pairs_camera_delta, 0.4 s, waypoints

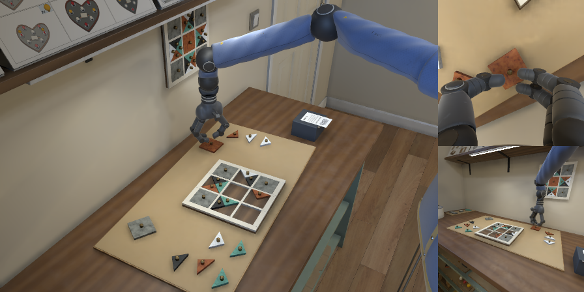R -36 -31 1680, 1 82 58, -93 23 -30, 20, tips 0 -22 158, 15 20 161, -15 20 160. Base. Camera 1004, -1 -81 -58

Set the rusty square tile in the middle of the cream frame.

position x=-1 y=+6 z=+11 rotation rx=+0.8 ry=+0.6 rz=+0.2 grip=-1 thumb thumb_x=+0 thumb_y=+0 thumb_z=+1 index index_x=+0 index_y=+0 index_z=+0 middle middle_x=+0 middle_y=+0 middle_z=+0 | base forward=+0 left=+0 turn_left=+0.0
